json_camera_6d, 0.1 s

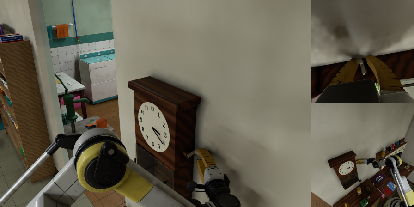R 168 192 997, -12 -41 90, 1 91 42, 28. Camera 2102, -1 -91 -41
{"arm": {"position": [0.168, 0.192, 0.997], "rotation": [0.993, -0.056, 0.106, 0.006, 0.908, 0.419], "gripper": 0.028}}

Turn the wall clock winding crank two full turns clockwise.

{"arm": {"position": [0.159, 0.213, 1.002], "rotation": [0.992, -0.064, 0.110, 0.014, 0.912, 0.410], "gripper": 0.023}}
